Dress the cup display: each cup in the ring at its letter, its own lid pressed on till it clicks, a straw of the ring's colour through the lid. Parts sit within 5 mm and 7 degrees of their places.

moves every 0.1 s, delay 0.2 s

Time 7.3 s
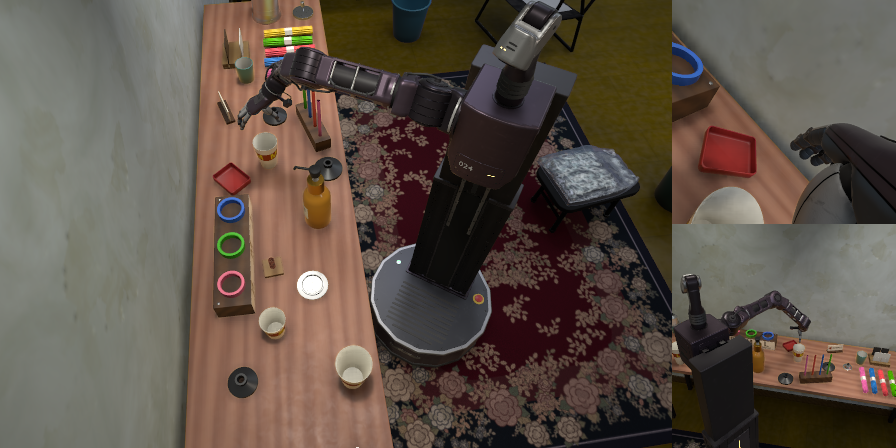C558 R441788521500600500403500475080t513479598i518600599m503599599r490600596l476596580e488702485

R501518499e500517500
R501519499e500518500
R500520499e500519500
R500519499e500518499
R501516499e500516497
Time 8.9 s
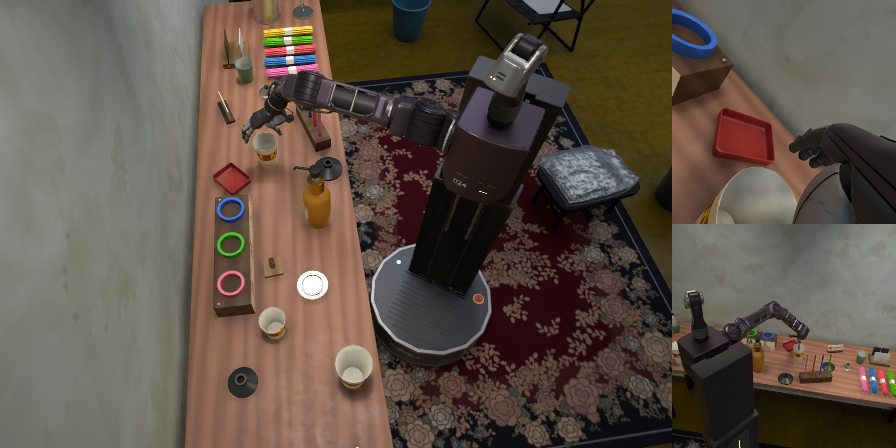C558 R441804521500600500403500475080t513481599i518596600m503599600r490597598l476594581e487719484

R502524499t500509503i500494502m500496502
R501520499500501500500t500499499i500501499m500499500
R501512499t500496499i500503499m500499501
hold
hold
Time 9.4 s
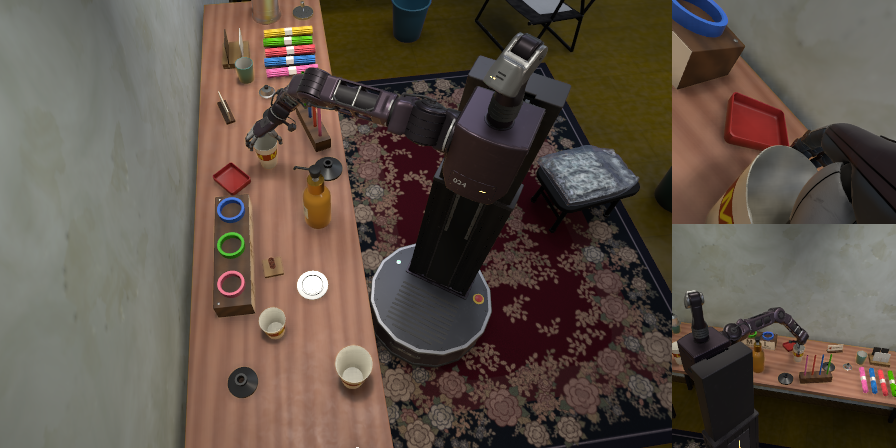C558 R442814521500600500403500475080t513487601i518592601m503596601r490597599l476594581e491723491

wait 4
R501501498
hold
hold
hold
Rt499502501i500495502m500493502r500492503
Rt500510504i501492503m500492502r499492503
Rt500506503i502492503m499492502r498492502
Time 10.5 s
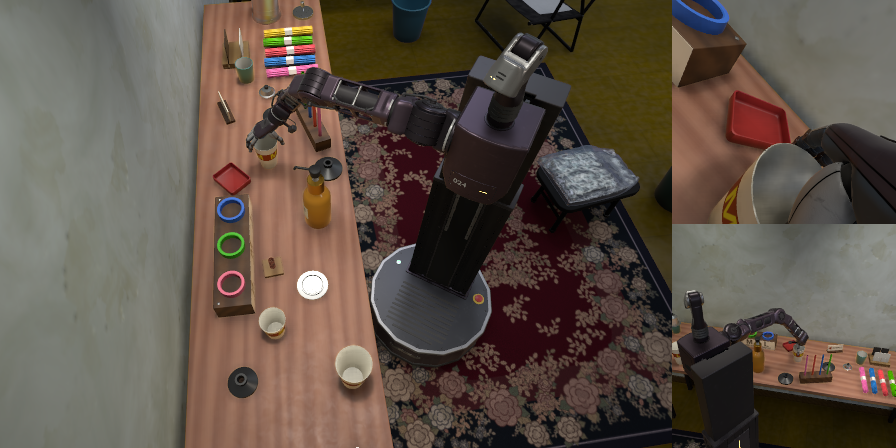C558 R442815521500600500403500475080t512483600i518595601m503596602r490597599l476594581e491724492

Rt501510503i502492502m499492501r497492502
Rt501515504i502492502m499493501r498492502
Ri502492502m500493501r499492501
Rt501515504i501492502m500494501r500492501
Rm500493501r501492501
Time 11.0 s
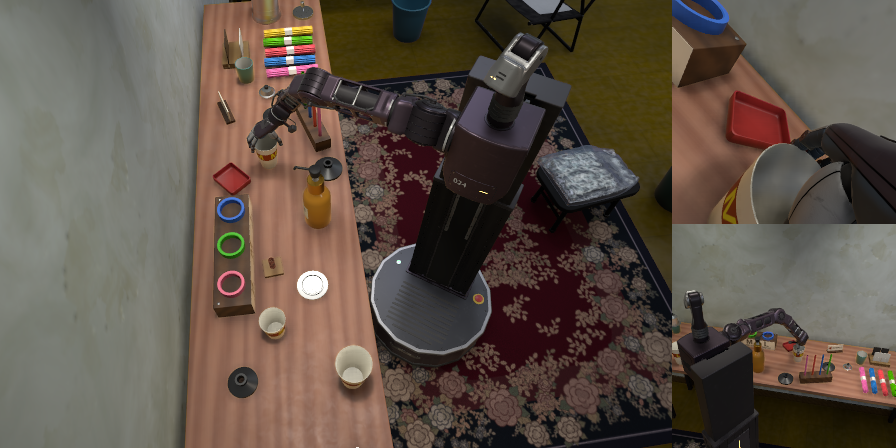C558 R442815521500600500403500475080t512489603i520588603m503585604r487585602l476594581e491724492

Rt501516503r501492500
Ri500495501m500494500
hold
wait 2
R501493498
R500484498
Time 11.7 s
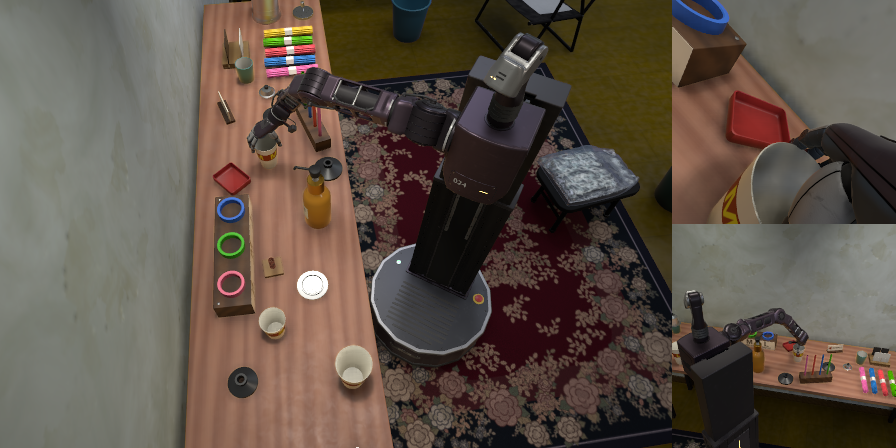C558 R442815521500600500403500475080t514493604i521587603m503584605r487579603l476594582e491724492

R500473495500499500500
R499465490
R497460478500498500500
R494460466500497500500
R492464456500496500500
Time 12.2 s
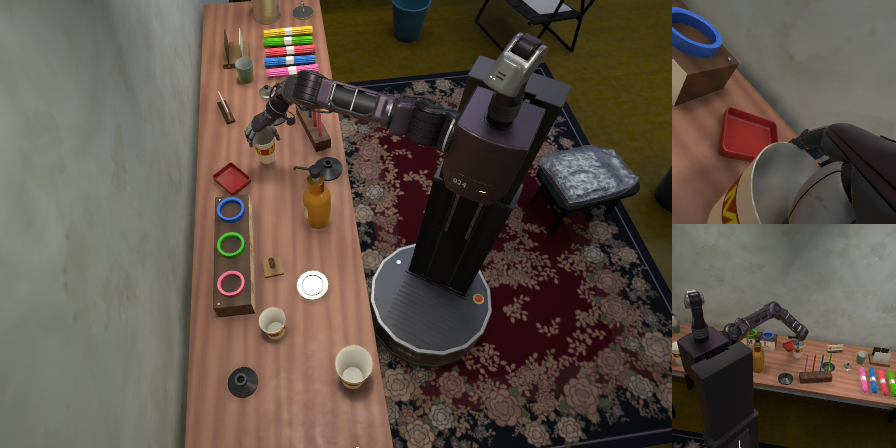C558 R442803519500600500403500475079t514493604i521587603m503584605r487579603l476594582e487719484

R491469451500496500500
R490474448500496499500
R490477446500496499500
R490480445500495500500
R490482444500495500500
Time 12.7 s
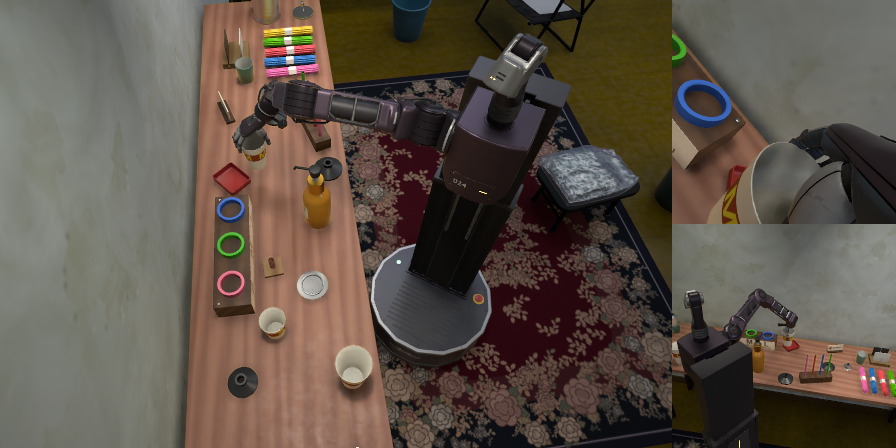C558 R437787496500600500405500468079t514493604i521587603m503584605r487579603l476594582e483706461

R490485444500495500500
R489486444500495500500
R489487443500495500500
R489488443500495500500
R490491443499495500500
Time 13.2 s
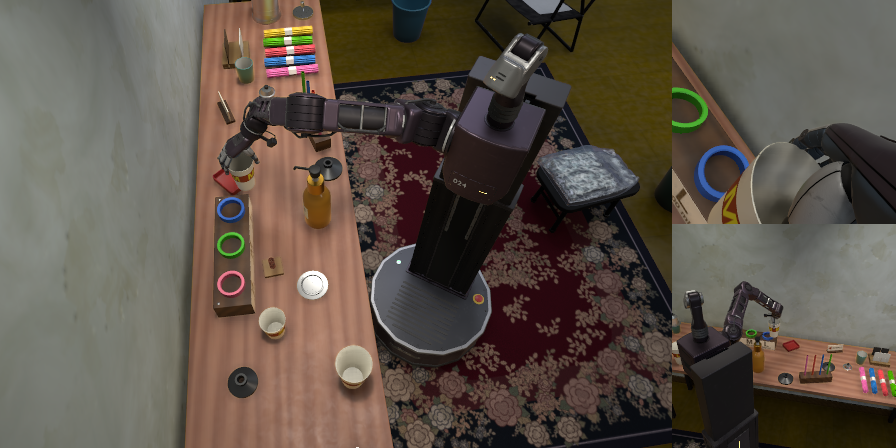C558 R432778469500600500408500461079t514493604i521587603m503584605r487579603l476594582e487697442

R490493443499496500500
R490496443500496500500
R490499443500496500500
R491506447
R492512455500498501500
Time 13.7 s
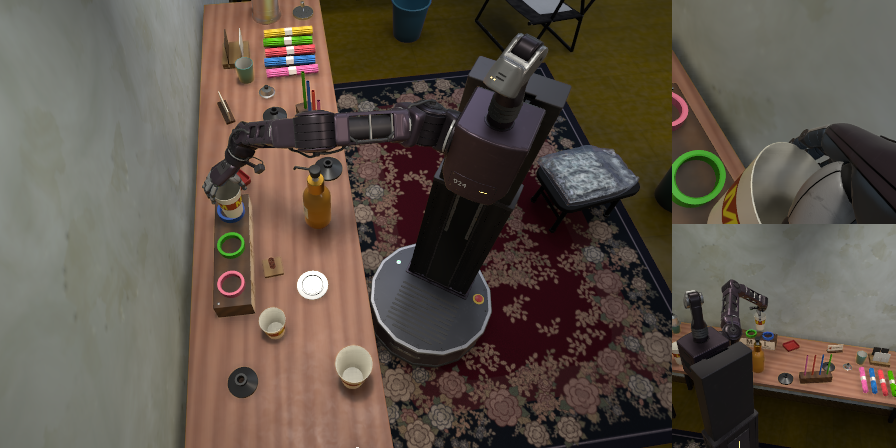C558 R427775443500600500411500455079t514493604i521587603m503584605r487579603l476594582e492695426

R495516471500498501500
R497516485
R500511495
R501505499499500500500
hold
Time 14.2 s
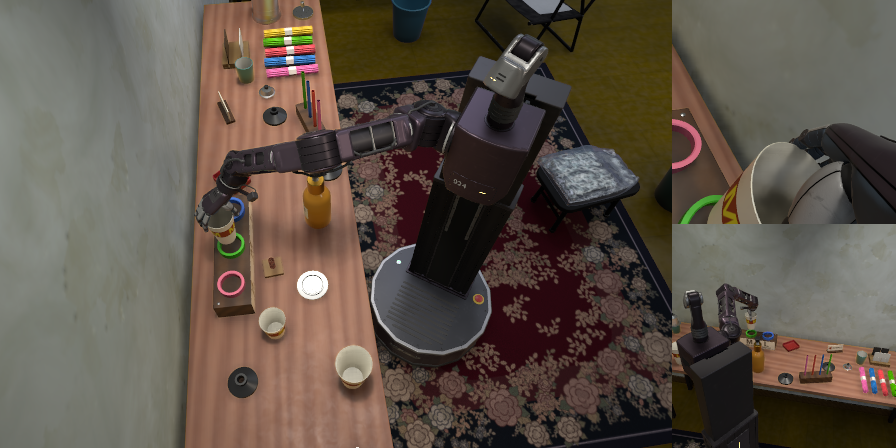C558 R422781424500600501413500451079t514493604i521587603m503584605r488579603l476594582e494701418

R502500501
hold
R503504501
R504512501500500501500
R505519502500500502500
R505523502
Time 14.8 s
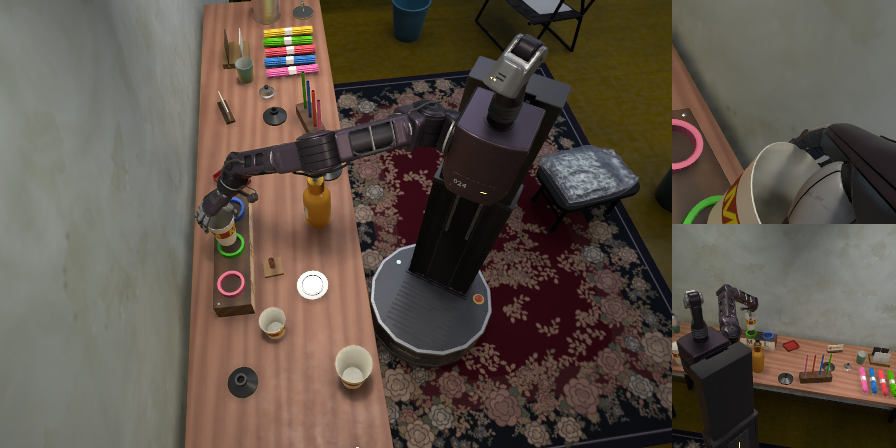C558 R423781424500600500413500451079t514493604i521587603m503584605r488579603l476594582e494702418

R504522501499500501500
R503519500
R502516500
R501515501
R501512501
